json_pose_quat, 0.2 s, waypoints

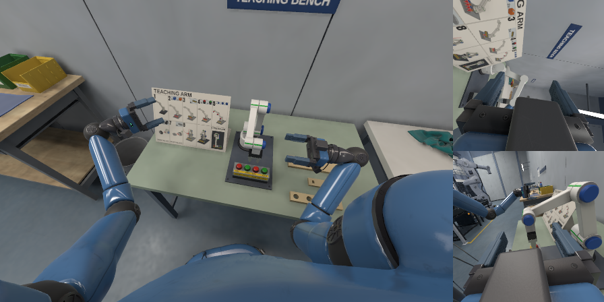R 418 -308 1048, 39 92 0, 92 -39 0, 94. L 677 170 1080, 38 -92 0, 0 0 100, 94. Base. Camera 103 -14 1507, 59 -11 -80, -19 -98 0
{"right": {"position": [0.418, -0.308, 1.048], "rotation": [0.390, -0.589, -0.392, -0.589], "gripper": 0.094}, "left": {"position": [0.677, 0.170, 1.080], "rotation": [0.695, 0.692, 0.139, 0.138], "gripper": 0.094}, "base": [0.000, 0.000, 0.000]}

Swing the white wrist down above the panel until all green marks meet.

{"done": true}
